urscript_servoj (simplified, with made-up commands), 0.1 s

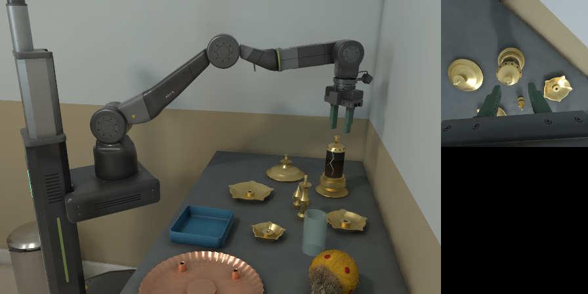R joints 32 64 18 0 98 -32, 648 -440 229, 0 0 -100, 0 -100 0, 46. Torso joints 422. Base. Camera -253 -1252 561, 48 82 -33, 86 -50 0
servoj([0.5540, 1.1221, 0.3108, -0.0004, 1.7092, -0.5541])
rq_move(149)
set_torso([0.422])
set_base([0.000, 0.000, 0.0000])

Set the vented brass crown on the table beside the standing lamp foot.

servoj([0.5433, 1.1166, 0.3361, -0.0004, 1.6892, -0.5435])
